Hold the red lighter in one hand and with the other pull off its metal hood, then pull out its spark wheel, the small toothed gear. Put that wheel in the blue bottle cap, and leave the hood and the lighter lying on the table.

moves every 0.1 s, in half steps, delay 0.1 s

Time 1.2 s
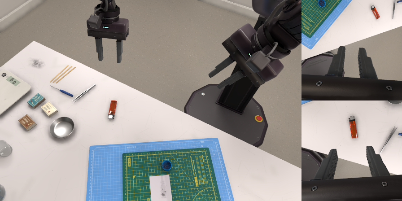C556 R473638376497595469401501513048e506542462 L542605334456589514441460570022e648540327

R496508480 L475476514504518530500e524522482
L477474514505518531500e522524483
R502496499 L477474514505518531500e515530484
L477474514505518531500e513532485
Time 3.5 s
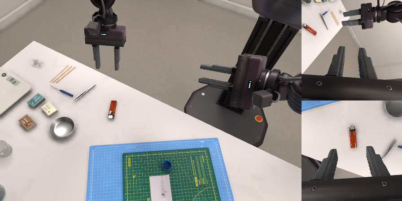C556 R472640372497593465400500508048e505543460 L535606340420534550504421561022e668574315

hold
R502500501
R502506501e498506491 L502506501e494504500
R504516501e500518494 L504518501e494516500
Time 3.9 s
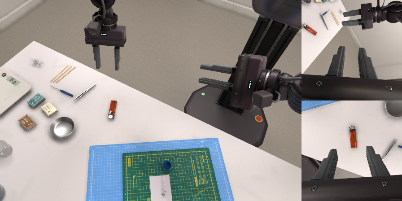C556 R472641372497594465400500509048e505543460 L535606340420534550504421561022e668574315

R503528503e500532494 L504530501e496532501
R502540501e498540493 L504542501e494542500
R502550501e497544491 L502550501e494546500
R502548501e496544493 L502548501e494546500
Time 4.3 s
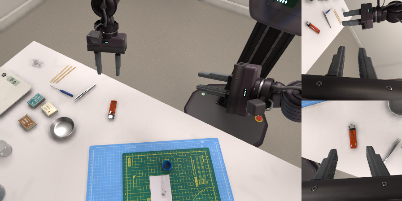C556 R472649372497594465400500509048e505550459 L535614340420534550504421561022e668580315

R504538501e500538494 L504538501e496542501
R504536501e500538494 L504538501e496542501
R503534503e499540496 L504536501e496540501
R503538503e499540496 L504538501e494540500
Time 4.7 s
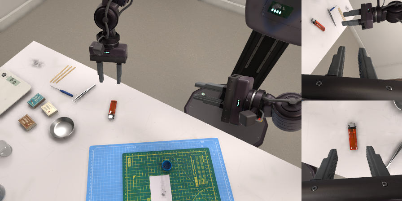C556 R472659372497594465400500509048e505559459 L535624340420534550504421561022e668589315

R504536501e500540494 L503538503e496542501
R502540501e500542494 L504540501e494544500
R502540501e500542494 L502540501e494544500
R502540501e500542494 L502540501e494544500
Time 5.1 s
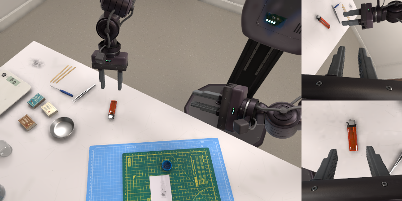C556 R472668372497594465400500509048e505569459 L535633340420534550504421561022e668599315

R504534501e499540496 L504536501e496542501
R503524503e501534498 L504524501e496534501
Re501518496 L504510501e496520501
R501500502
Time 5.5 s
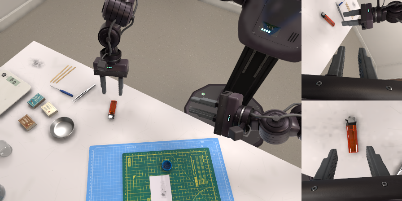C556 R472675372497594465400500509048e505578460 L535640340420534550504421561022e668607315

hold
hold
L502502501
R502498501500500500492
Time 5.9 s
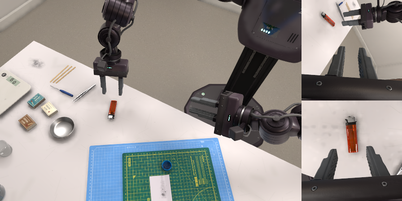C556 R472675372497594465400500509048e505578460 L535640340420534550504421561022e668608315

R503504497
R502512492499498502500
R500524485
R499536477
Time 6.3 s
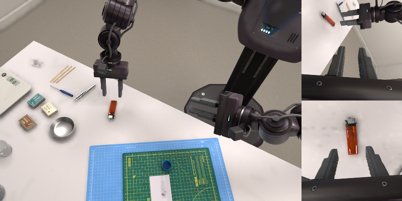C556 R472677371497593465400500508040e505578458 L535641340420534550504421561022e668608315

R499542475
R500540477
R501532484
R501524488
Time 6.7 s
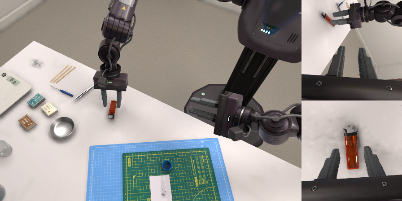C556 R471687365497594465400500508040e502582449 L535641340420534550504421561022e668608315

R502516492
R503508497
R502502501
hold
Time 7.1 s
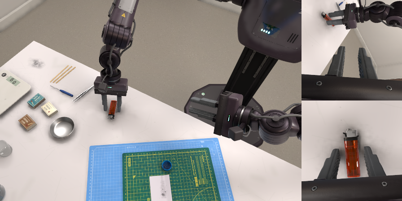C556 R471690363497593465400500508040e502583447 L535641340420534550504421561022e668608315

R502498501498500499460
hold
hold
hold
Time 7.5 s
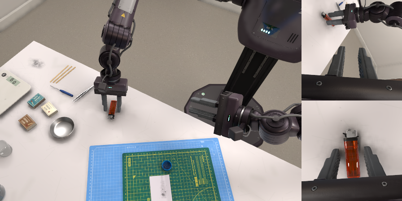C556 R471690363497593464400500508026e501583447 L535641340420534550504421561022e668608315

hold
hold
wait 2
R501486502
R501474502
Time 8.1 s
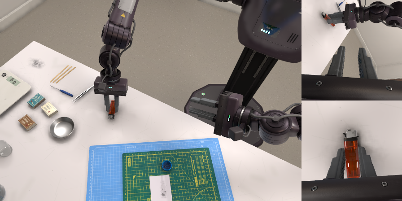C556 R471690363497593464400500508022e501583447 L535641340420534550504421561022e668608315

R506458502499498502500
R511446499499494504500
R520446496494488505500
R531452493489482507500
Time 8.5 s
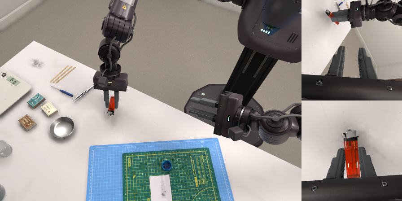C556 R472682363497593463400499505022e503580450 L535641340420534550504421561022e668608315

R540460491485476510500 L502498501
R547466489483472509500
R549468489482470511500e506504535
R549466489482468511500e507504533
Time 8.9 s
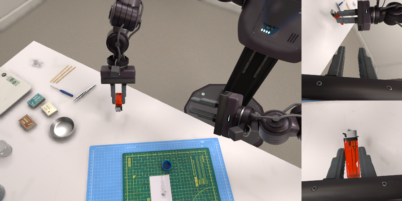C556 R480673361498588453401492488022e504580460 L535641340420534550504421561022e668608315

R549466489482470511500e505510533
R549468489482470511500e504512530
R549468489482470511500e504514528
R551466490480470511500e507510527
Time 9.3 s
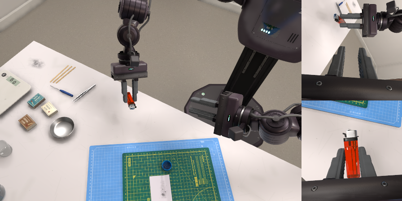C556 R490666358503581441408480468022e506582468 L535640340420534550504421561022e668608315

R551466490482470511500e505510525
R551466490482470511500e503510518
R553468491482468511500e504506516 L497502503
R550468492482470511500e505504512 L489506509
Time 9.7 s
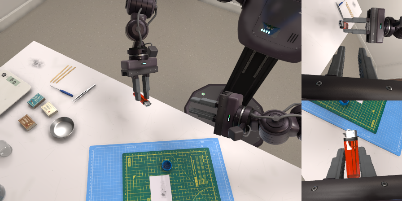C556 R501659356511572432420466451022e508584474 L535640340420534550504421561022e668608315

R548468493483472509500e504502507 L481508515
R545470495483472509500 L473510519
R535478496488480507500 L469514520
R524486497493488504500 L469514520
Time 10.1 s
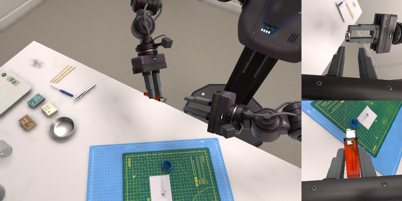C556 R511652354521564426435453440022e509584477 L530642342420534550504421561022e663609315

R513492500497494503500 L477510514500500500500
L488506511
hold
L501498502
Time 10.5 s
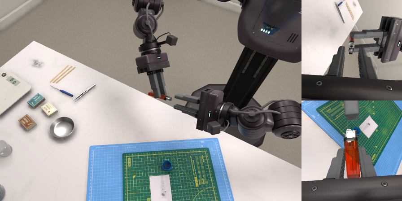C556 R514651353524562426440449438022e509584478 L524645346421534550504421561022e657611316

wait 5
R501498502
hold
hold
hold
L499500502
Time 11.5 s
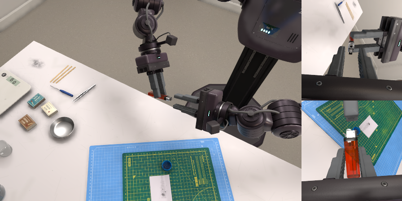C556 R514651353524562426440449438022e509584478 L524645346420534550504421561022e657611316

L494504505
L488506511501500502500
L486508513
L486506513
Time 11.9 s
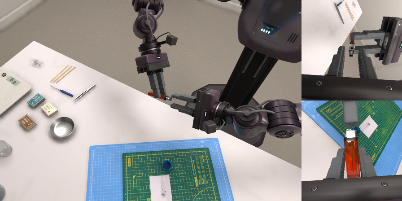C556 R514651353524562426440449438022e509584478 L522647347420533550505420560022e655612316

R503498503 L488506511
L492504506e486498504
L497500503
L499498502
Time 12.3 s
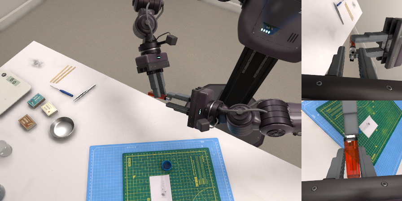C556 R514651353524562426440449438022e509584478 L519648349420533550505420560022e652613317

hold
hold
L504498501500502500478
hold
hold
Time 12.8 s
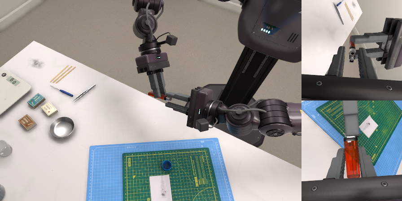C556 R514651353524562426440449438022e509584478 L519648349420533551505420560022e651613317

hold
hold
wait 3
L504498499
L509496497
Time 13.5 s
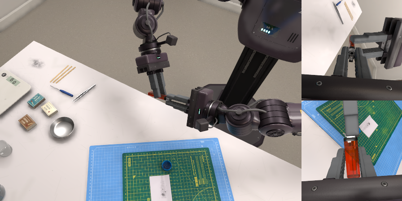C556 R514651353524562426440449438022e509584478 L519648349421533551505420560010e651613317

L514494494
L520492489
L524490484
R499498504500500500500 L525488485
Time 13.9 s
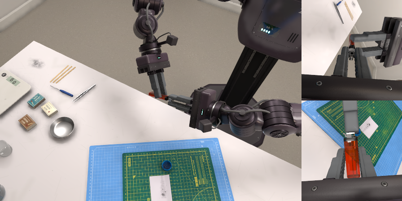C556 R514651353524562426440450438022e509584477 L521647348420533551505420560010e653613317

L524490488
L524488488
L520490489
L514494494
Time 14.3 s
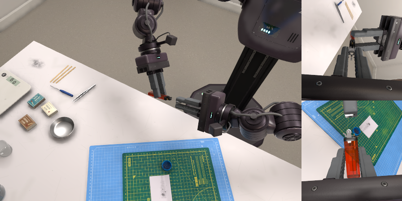C556 R514651353525562426440450438022e509584478 L526645345421533551505420560010e659612316

L509496498
hold
L502498501
hold
hold
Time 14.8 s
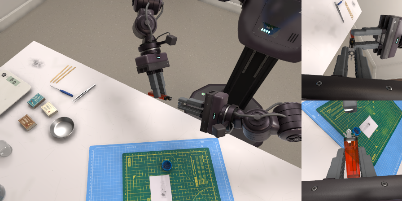C556 R514651353525562426440450438022e509584478 L527645344421533551505420560010e660611316

L506504502497502497500
L510510503492504493500
R504506501504502499500 L513518504484510489500
R506518502511504499500 L517524505479514486500e480456503
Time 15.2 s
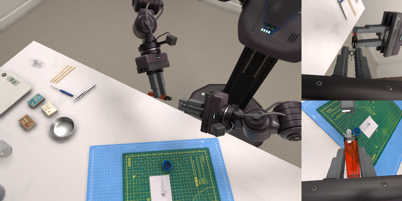C556 R514651353525562426440450438022e509584478 L528647344423538551504423564010e660610316

R508536500520508497500 L520528502476514482500
R511548499528510496500 L522530502475516480500
R515554498533510495500 L523530500473516479500
R517558499535510494500 L523530500473516479500
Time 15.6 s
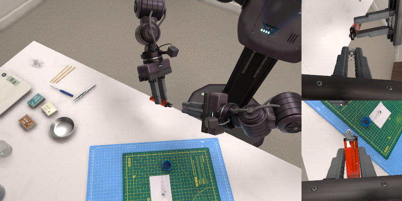C556 R516662352522576439434466433022e506581466 L533654345438560550503438578010e653597318

R517558499535512494500 L522530502475516480500
R517558499535512494500 L523530500474516482500
R516558501535510496500 L523530500474516482500
R515556500533510495500 L523530500475516480500
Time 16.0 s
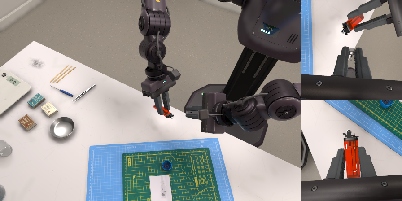C556 R519674352522588457427485433022e506575451 L537661344452576544505452587010e648591321

R513556500526508495500 L523528500473516479500
R510554501518506497500 L523528500472516481500e454462534
R506544502509504498500 L523528500474516482500e454466536
R501532502 L523526499475518480500
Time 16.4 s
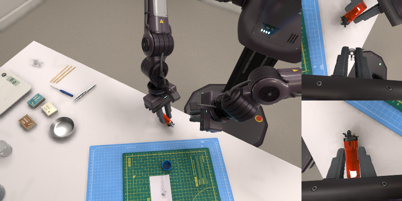C556 R521687352523593472424499436022e506574434 L541667344469589532510469595010e639582327

R501518502 L523526499475516480500
R502510501 L523526499474516482500
L523526499474516482500
L522528496475516480500
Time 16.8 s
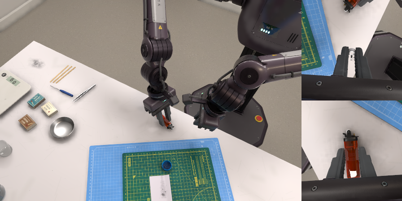C556 R521690352523593472423500436022e506577431 L546673344486598517519486597010e630577335

L518532495476514482500
L516538496481510488500e462520524
R501502502 L513546500488506492500e474538503
L508550500495504496500e479548492
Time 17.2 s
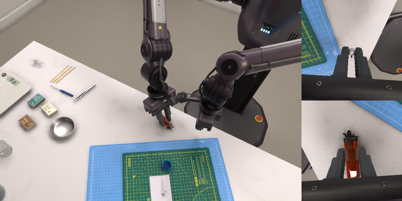C556 R521690351523593472423500436022e506577431 L550682343499600501528499596010e621577343

L502542501e486544490
L501530502e493538488
L504518501e497530489
L504510499e498520493
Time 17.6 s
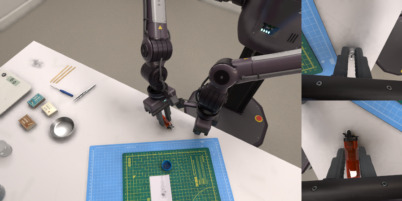C556 R521690351523593472423500436022e506577431 L550690343500600500529500596010e618586341

L502504501
hold
hold
L502500501500500500512
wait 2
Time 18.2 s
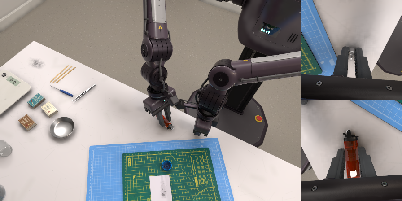C556 R521690351523593472423499436022e506577431 L550691343500600500529500596010e618588340

hold
hold
hold
L502492501
L502482501
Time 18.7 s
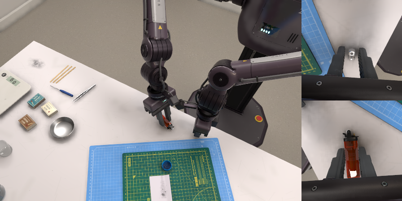C556 R521690351523593472423500436022e506577431 L550691343500600500529500596022e618588340

L502468501502500501491
L498454501503504503500
L492456500506508508500
L484470497511514514500
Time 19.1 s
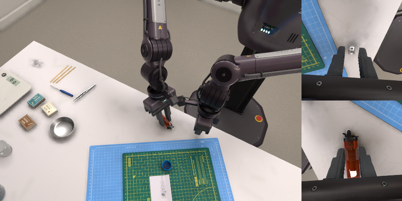C556 R521690351523593472423500436022e506577431 L549685343499600501530499595022e620584339

L477486500516520517500
L475494499519522520500
L474498496521522521500
L474498496518522522500
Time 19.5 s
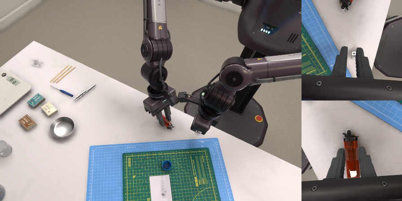C556 R521690351523593472423499436022e506577431 L545681342488598513543493590013e625585335

L475498499518522522500
L475496499518522522500
L475496499518522522500
L475496499518524522500
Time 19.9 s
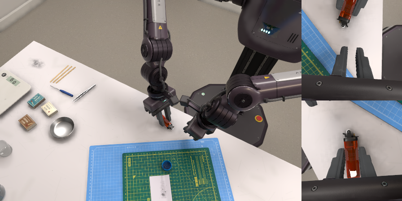C556 R521690351523593472423499436022e506577431 L538680342476592530560489580013e629590330

L475496499519524520500
L478496498519522520500
L479498500517520520500
L482506505514516517500
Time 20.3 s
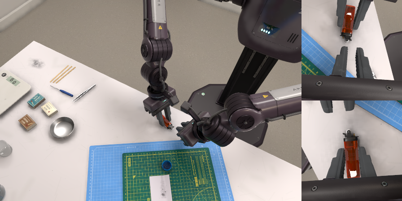C556 R521690351523593472423499436022e506577431 L532680341469582549575489566013e628597329

L482516511511512512500
L486526519507506506500
L490528518
L494522513
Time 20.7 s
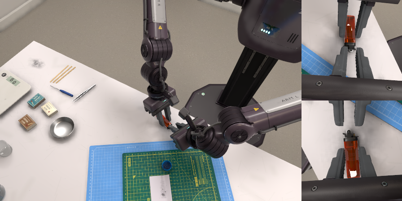C556 R521690351523593472423500436022e506577431 L528683343468574558582491557013e624604331

L498512508
hold
hold
hold
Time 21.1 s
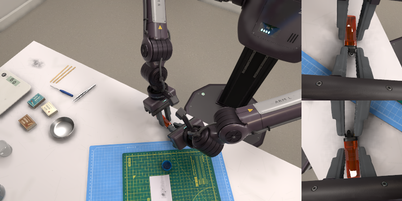C556 R521690351523593472423499436022e506577431 L527687345467574558581491557013e623607332

L503498503
L501500504
L501502504498500501500
L500502506496500501500
L500502508496498499500
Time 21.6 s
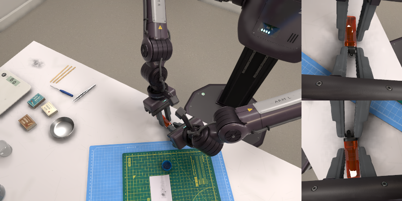C556 R521690351523593472423499436022e506577431 L526687346467575558581492558013e623607332

L500502508496498499500
L500502506
L501500504498500499500
hold
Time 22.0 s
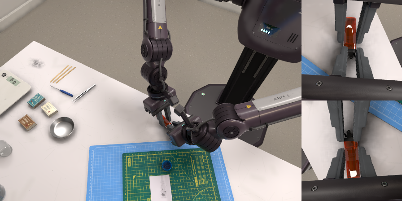C556 R521690351523593472423499436022e506577431 L526688347467576555581493558013e622606332

hold
hold
hold
L501500502
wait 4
L499502502
